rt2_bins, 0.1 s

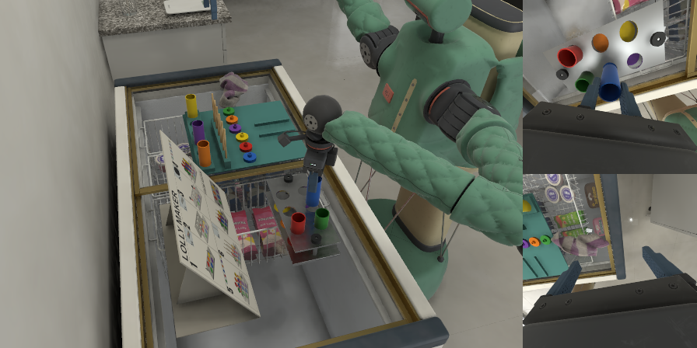R 632 -554 273, 0 0 -100, 0 -100 0, 110. L 575 295 138, 0 0 -100, -60 -80 0, 34. Base. Camera 967 1027 906, -24 -70 -67, -95 32 0

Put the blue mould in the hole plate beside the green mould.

0 128 128 128 128 128 128 0 128 128 128 128 128 128 254 128 128 128
